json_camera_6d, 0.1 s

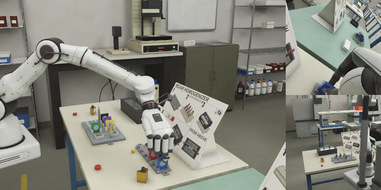R 81 248 1121, 1 96 29, 38 26 -89, 0, tips 22 53 177, 23 81 178, 8 62 106, -14 57 94, -30 55 85. Camera 625, 0 -96 -29
{"arm": {"position": [0.081, 0.248, 1.121], "rotation": [0.923, -0.119, 0.365, 0.384, 0.260, -0.886], "gripper": 0.000, "thumb": [0.022, 0.053, 0.177], "index": [0.023, 0.081, 0.178], "middle": [0.008, 0.062, 0.106], "ring": [-0.014, 0.057, 0.094], "little": [-0.030, 0.055, 0.085]}}

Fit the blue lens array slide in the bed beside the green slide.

{"arm": {"position": [0.081, 0.242, 1.119], "rotation": [0.923, -0.119, 0.365, 0.384, 0.260, -0.886], "gripper": 0.000, "thumb": [0.022, 0.058, 0.175], "index": [0.023, 0.077, 0.176], "middle": [0.008, 0.061, 0.101], "ring": [-0.014, 0.057, 0.090], "little": [-0.029, 0.056, 0.081]}}
